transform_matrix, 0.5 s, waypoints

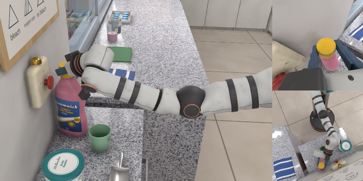R 711 -350 255, 70 -54 -48, -60 -80 2, 48. Camera 447 463 684, 2 -86 -51, -100 -4 3
matrix: 0.394 -0.601 0.695 0.711 -0.271 -0.799 -0.537 -0.350 0.878 0.023 -0.478 0.255; gripper: 0.048

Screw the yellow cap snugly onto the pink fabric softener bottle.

matrix: 0.410 -0.571 0.712 0.711 -0.267 -0.821 -0.504 -0.348 0.872 0.016 -0.489 0.254; gripper: 0.064
